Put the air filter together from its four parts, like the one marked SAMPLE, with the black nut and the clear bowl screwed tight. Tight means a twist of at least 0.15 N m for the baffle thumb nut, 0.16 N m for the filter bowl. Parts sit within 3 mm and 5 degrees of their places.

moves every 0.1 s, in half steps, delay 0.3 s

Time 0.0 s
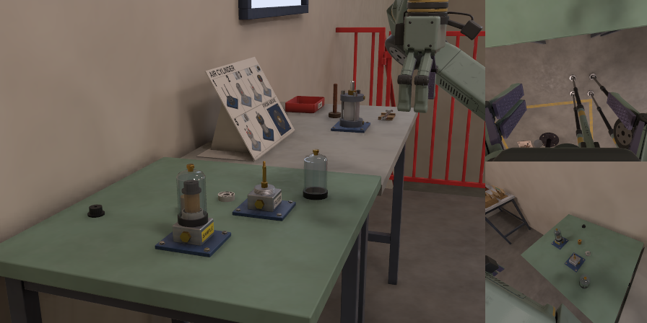C516 R576542487500600500548500588120e595522565

hold
B502502500
B508507500
B517515500
B525522500
B532528500
B538533500
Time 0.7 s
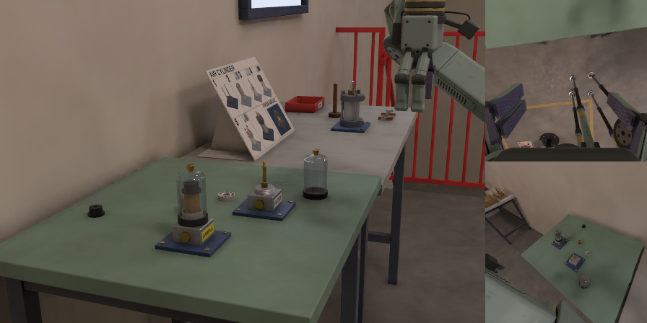C516 R573542486499600500548500588120e593522565

B541535500
B544538500
B545539500
B544538500
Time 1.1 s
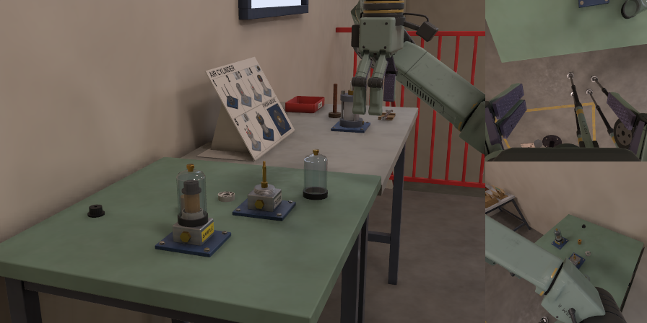C516 R554542482499600500548500588120e575522561

B542536500
B538533500
B533529500
B527524500
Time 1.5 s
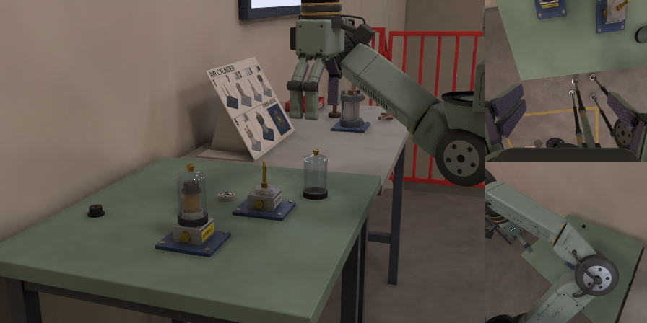C516 R528542477500600500548500588120e550522556

B519516500
B510509500
hold
hold
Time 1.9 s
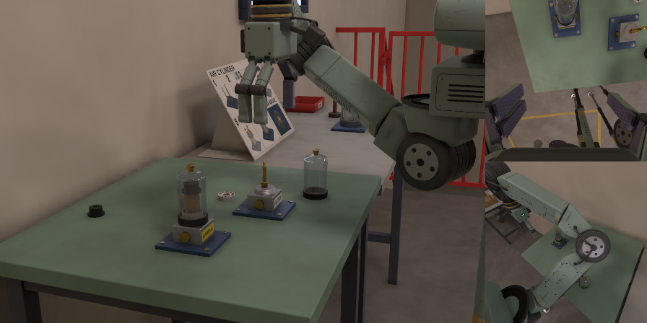C516 R510542473500600500548500588120e531522552

hold
hold
hold
hold
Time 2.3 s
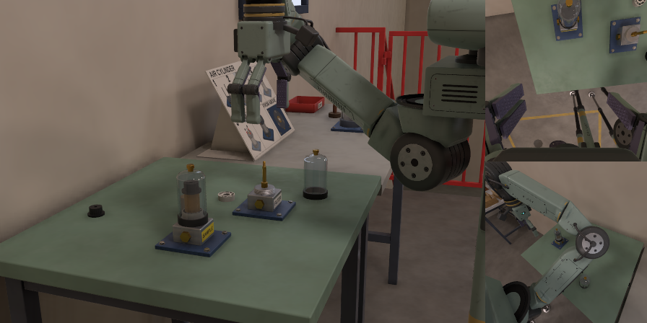C516 R509542472500600500548500588120e528522551

R496506517500502500460
R491514535500504500460
R485522555500504500460
R484528572500506500460e528536553
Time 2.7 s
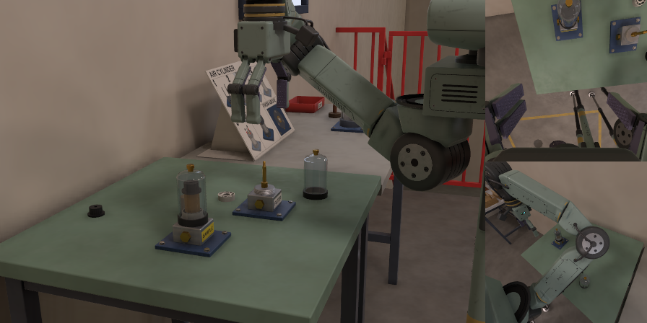C516 R509542472500600500548500588120e528522551

R481534586500508500460e553524563
R477538593500508500460e574510563
R477536593500506500468e575510557
R477536593500508500500e572510547
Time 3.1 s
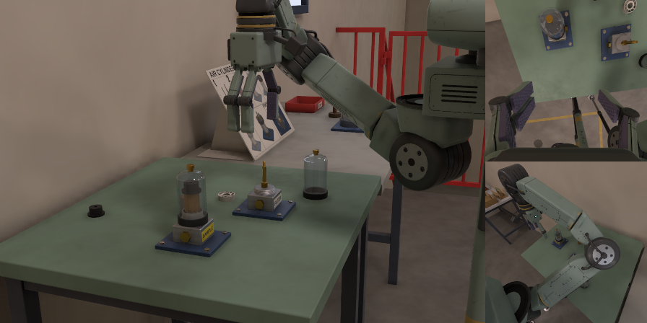C516 R506547484500600500551500586099e531528559

R477538595500508500500e569514542
R477538595502508499500e567508534
R477538595502506499500e563506527
R477536595502506501500e550518526
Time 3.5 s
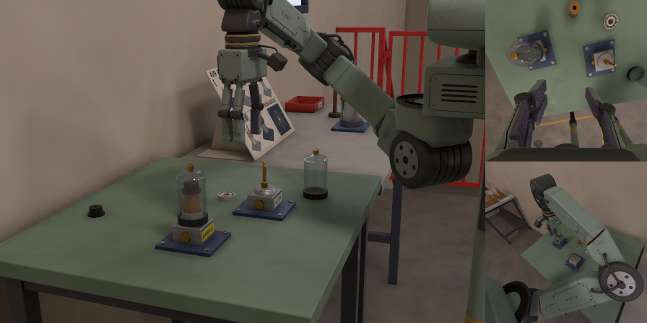C516 R500556507500600499557500582058e547531572

R477536593501508502500e547516521
R477540595500508500500e547506515
R479546588500508500500e535518516
R479556580502508501500e523532519
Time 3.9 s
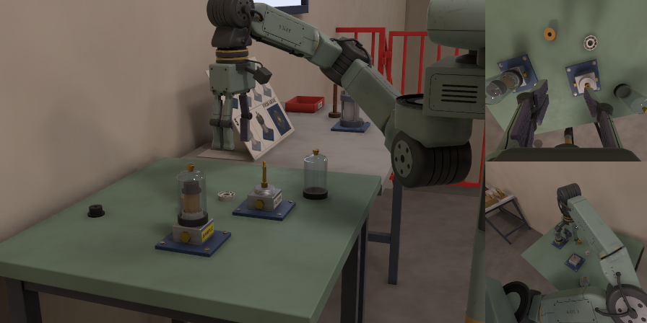C516 R495564528500600500561500579058e560534579

R483572562502508501500e517540518
R489580544501506502500e512542515
R494572526500504500500
R497554511502504499500
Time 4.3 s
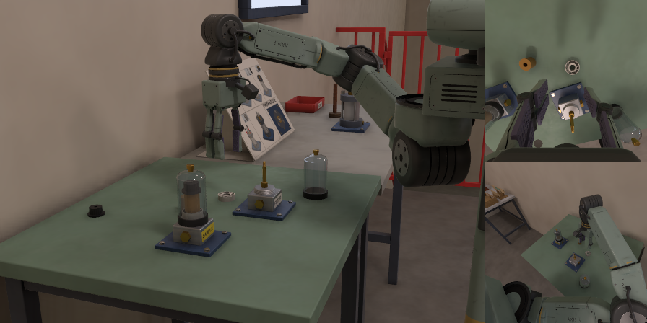C516 R490576546500600500566500575058e568539583

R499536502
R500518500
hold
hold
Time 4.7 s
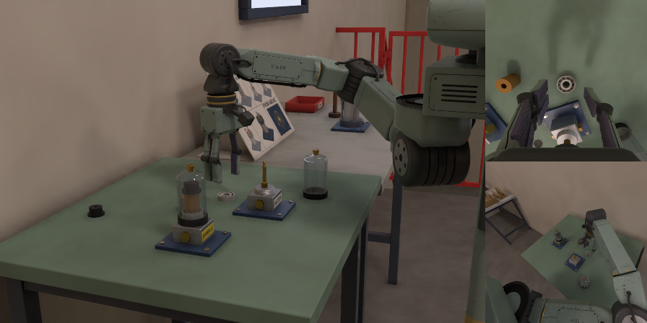C516 R489590551501600500568500573058e570546586

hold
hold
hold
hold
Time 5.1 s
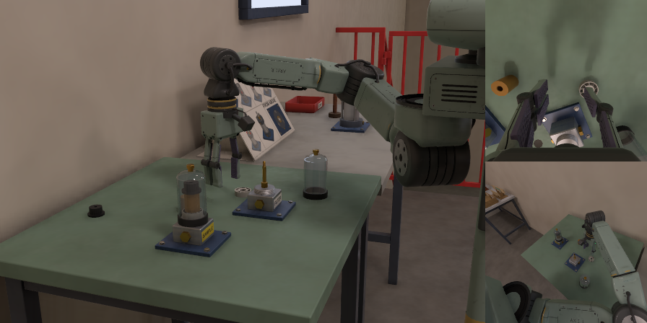C516 R489591551500600500568499573058e570547586

R508496506500514500500
R520492513500530500500
R535492522500548500500
R542496526500556500500
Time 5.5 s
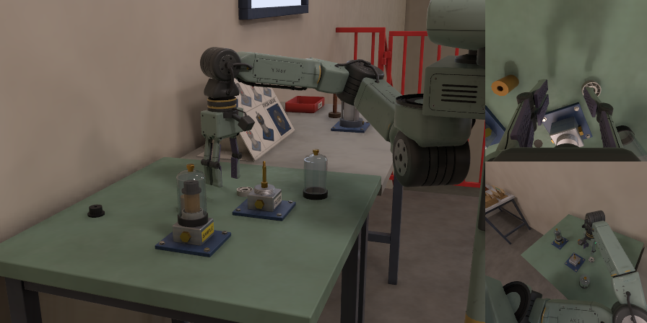C516 R489591551500600500569499572058e570547586

R541500524500550500500
R532506519500538500500
R517508510500520500500
R507506504
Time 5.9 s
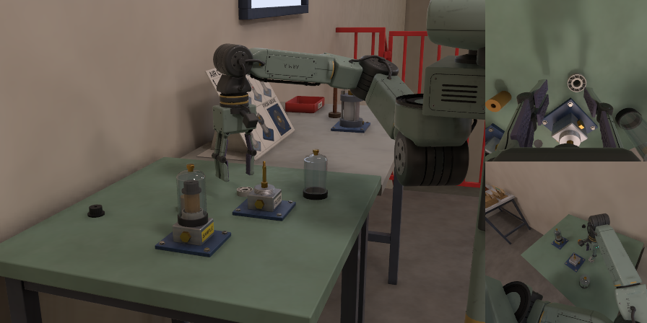C516 R497590556500600500590500543058e579545587

R502504501
hold
hold
R500516500
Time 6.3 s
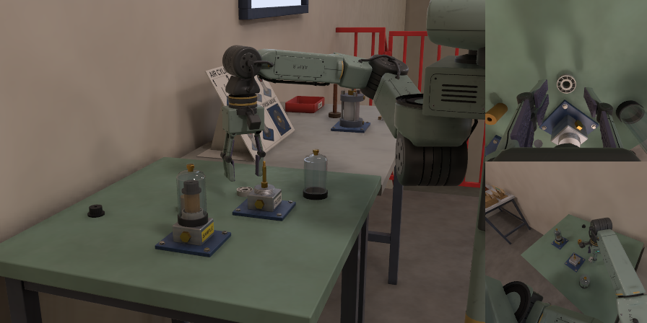C516 R500591558500600500595500531058e585545587

R501532502
R501538502
R500536500500500500492
R500526500
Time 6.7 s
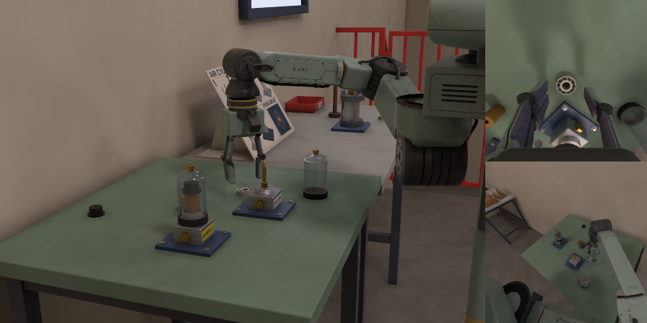C516 R500594558500600500595500532058e585546587

R500514500
hold
hold
R500500500500500500479
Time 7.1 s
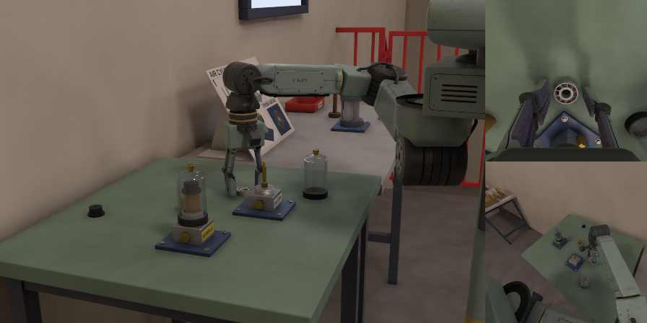C516 R500600559500600500595500532051e585549588

hold
hold
hold
hold
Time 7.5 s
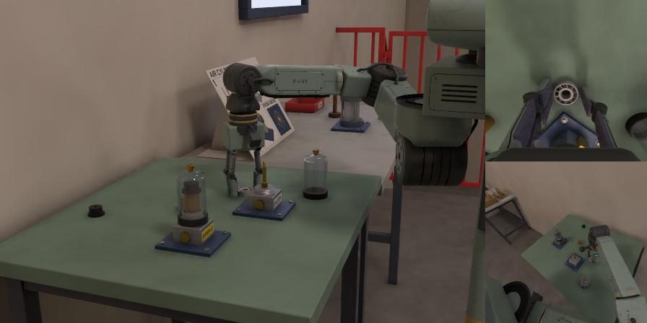C516 R500601559500600500595500532043e585549588

hold
R500500500500500500492
hold
hold
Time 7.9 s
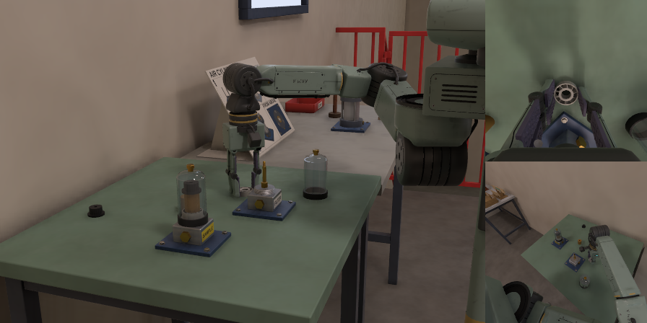C516 R500601559500600500595500532036e585549588

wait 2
R500484500
R500464500
R500442500
R498426501
R499414498
R502410493
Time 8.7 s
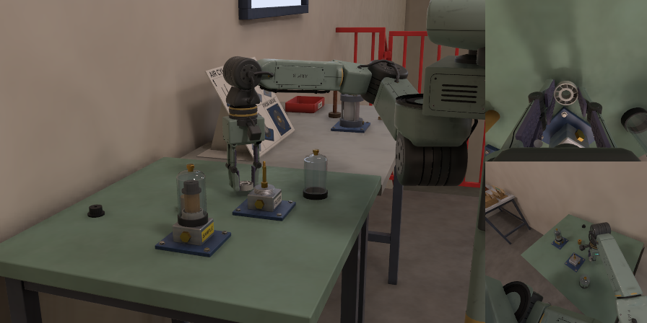C516 R500595559500600500595500532036e585548588

R507410480
R513416463
R522436441
R528462425
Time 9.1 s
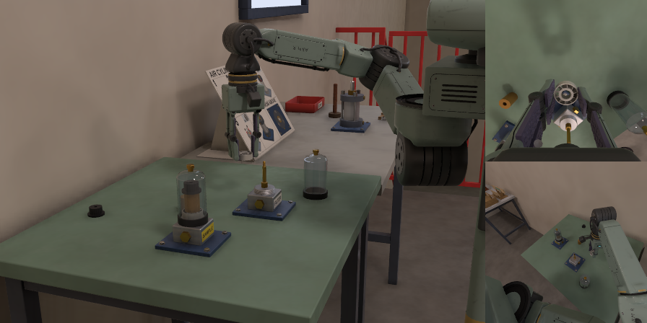C516 R500576558500600500595500532036e584539585

R528486418e503472487
R529504420
R524522440
R513532463
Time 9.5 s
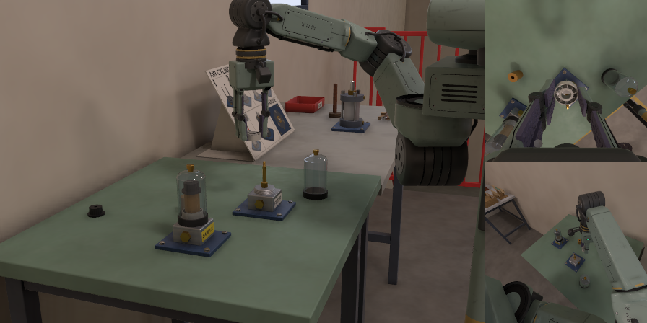C516 R506564544500600501595500532036e583531582

R506528482
R502516493
R500506500
hold
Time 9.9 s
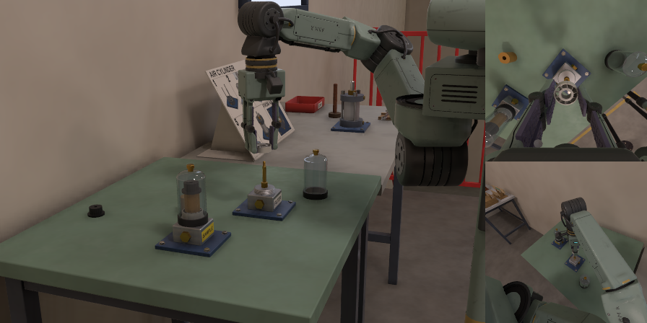C516 R510569533500600501595500532036e583528581

hold
hold
R502506499
R503516497
R503528497
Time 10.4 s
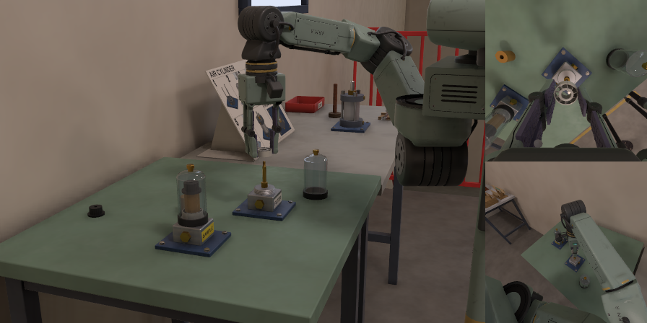C516 R510570533500600500595500532036e583529581

R502538499
R501548502
R500556500
R500550500
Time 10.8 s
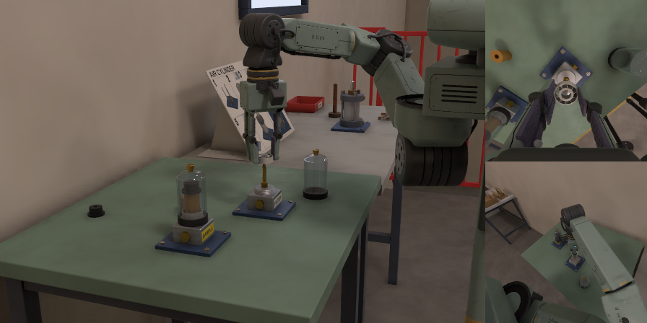C516 R510575532500600500595500532036e584531582

R500536500e503510503
R500522500e505504503
R500512500500500500515
hold
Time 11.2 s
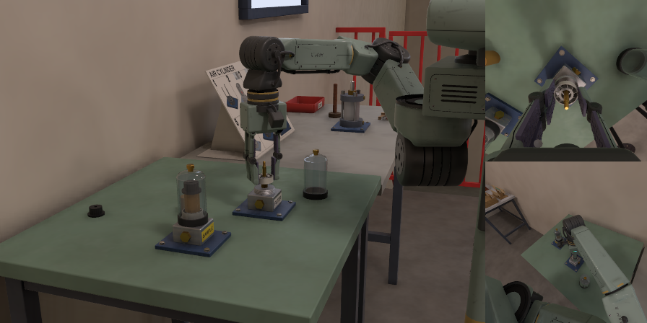C516 R510585532500600500595500532036e583535584

hold
hold
hold
hold
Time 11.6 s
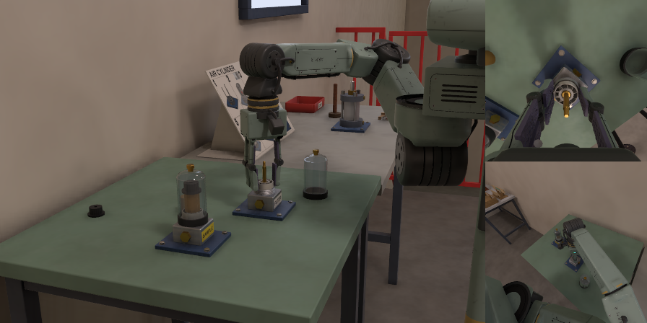C516 R510588532500600500595500532044e584536584

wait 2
R500482500
R500460500
R500436500
R498418501500502500503
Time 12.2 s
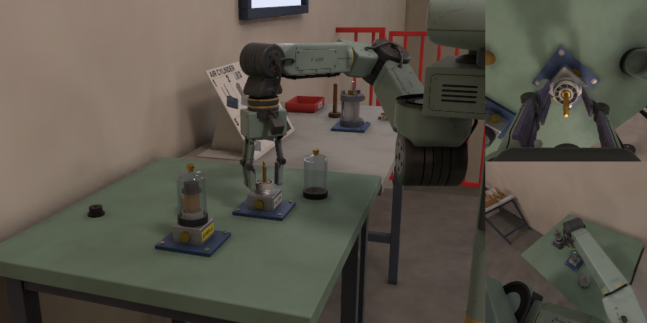C516 R510588532500600500595500532051e584536584

R492404500500502500503
R482408501500500500503
R451440500500498500496e457464478
R419478500
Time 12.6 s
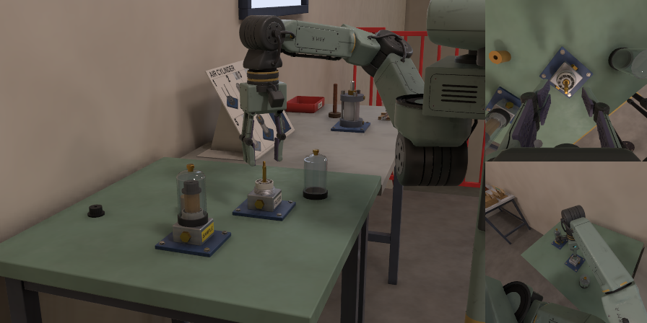C516 R510575532500600500595500531051e584531582

R407520501e414512494
R405548500e406542504
R407560501e415542499
R411562500
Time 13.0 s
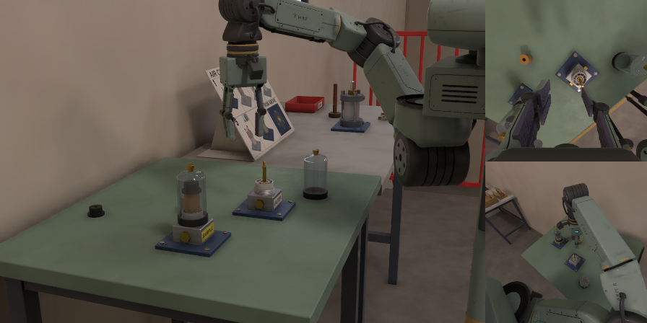C516 R498562532500600500595500532050e575524578

R415568499
R428568500
R449562501
R469554500
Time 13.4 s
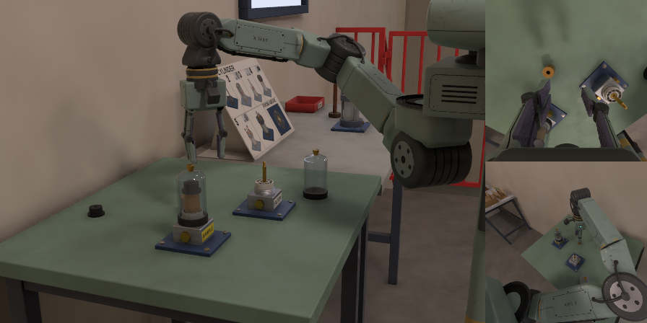C516 R480572532501600500595499532050e556532577

R484536500
R494520500
hold
hold
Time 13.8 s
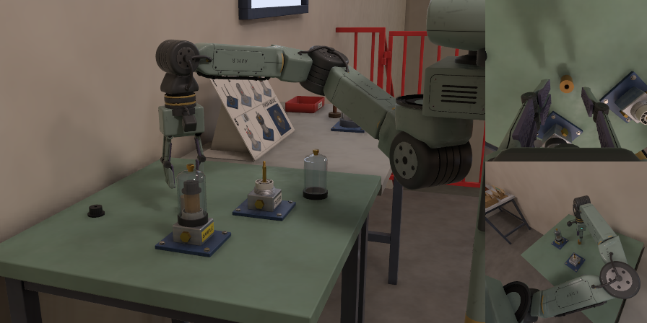C516 R468586532501600500595500532050e547538575

hold
R506508498
R509516496
R507526496
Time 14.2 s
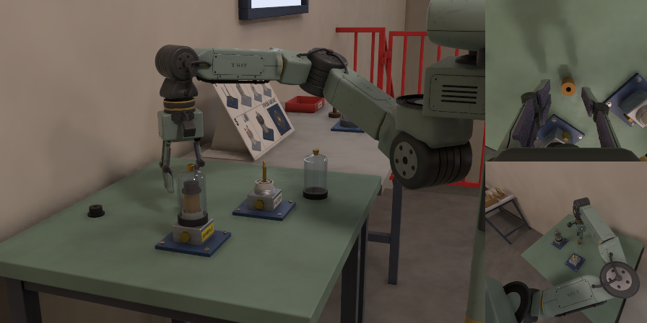C516 R468588532500600500595500532050e546539576

R504534499
R501534502
R500530500500500500490
R500518500
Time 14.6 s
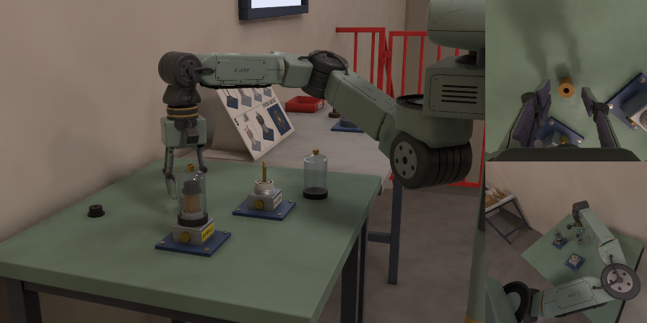C516 R469592532500600500595500532050e547540576

R500508500
R500504500
hold
hold
